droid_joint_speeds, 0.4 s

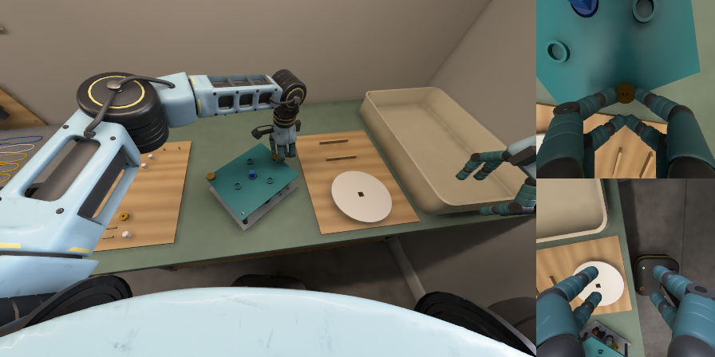R joints 130 102 -104 124 -82 115 24, 315 -422 1038, 0 -1 -100, -100 -1 0, 63, tips 19 -40 131, 19 40 131, -19 40 131, -19 -40 131. L joints 96 3 -105 67 -79 79 82, 516 -25 900, 0 1 -100, 93 36 0, 19, tips 18 17 131, 19 -18 131, -19 -7 128, -19 6 127. Torso joints 663. Base. Camera 123 0 1350, 55 3 -84, 4 -100 0

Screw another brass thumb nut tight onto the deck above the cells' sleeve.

[0.00, 0.00, 0.00, 0.00, 0.00, 0.00, 0.00, 0.43, 0.000, 0.000, 0.000, 0.000, 0.000, 0.000, 0.000, 0.000, 0.000, 0.000, 0.000, 0.000, -0.03, 0.13, 0.09, 0.27, -0.12, 0.03, -2.02, 0.97, 0.000, 0.000, 0.000, 0.000, 0.000, 0.000, 0.000, 0.000, 0.000, 0.000, 0.000, 0.000, 0.000, 0.000, 0.000, 0.000]
